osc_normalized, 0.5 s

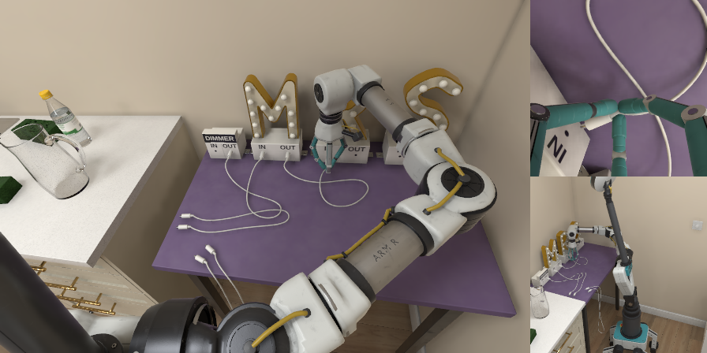R 643 -380 42, 6 0 -100, -41 91 -3, 3, tips 0 -8 198, 6 3 198, -8 5 199. Base. Camera 6 -276 696, 68 11 -72, 2 -99 -13

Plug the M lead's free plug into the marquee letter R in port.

[0.171, -0.029, 0.000, 0.000, 0.000, 0.000, 1.00, 0.000, 0.000, 0.000, 0.000, 0.000, 0.000, 0.000, 0.000, 0.000, 0.000, 0.000, 0.000]
